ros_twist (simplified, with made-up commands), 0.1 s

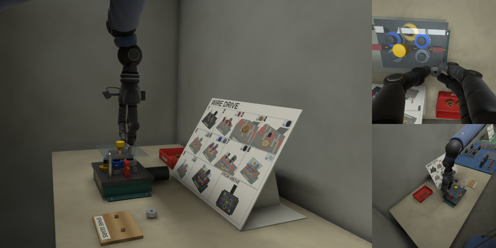R 615 -63 133, 0 0 -100, 6 100 0, 12, tips 0 -18 176, 15 15 177, -15 18 178. Camera 341 -1029 323, 44 89 -14, 90 -44 3

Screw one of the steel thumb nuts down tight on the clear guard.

twist: {linear: {x: 0.000, y: 0.000, z: 0.000}, angular: {x: 0.00, y: 0.00, z: 0.00}}
gripper: {position: 0.015}
thumb: {thumb_x: 0.000, thumb_y: -0.013, thumb_z: 0.002}
index: {index_x: 0.000, index_y: 0.013, index_z: 0.002}
middle: {middle_x: 0.000, middle_y: 0.000, middle_z: 0.000}
